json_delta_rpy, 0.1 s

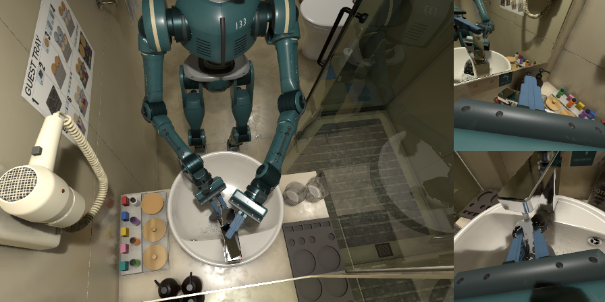R 647 -52 929, 76 44 -49, 50 -87 0, 15. L 747 -50 1091, 73 -66 -20, -67 -74 1, 0. Base. Camera 854 -99 1912, -41 8 -91, 13 99 3

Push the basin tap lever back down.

{"right": {"position": {"x": -0.4, "y": 1.4, "z": 1.7}, "grip": 0.07}}
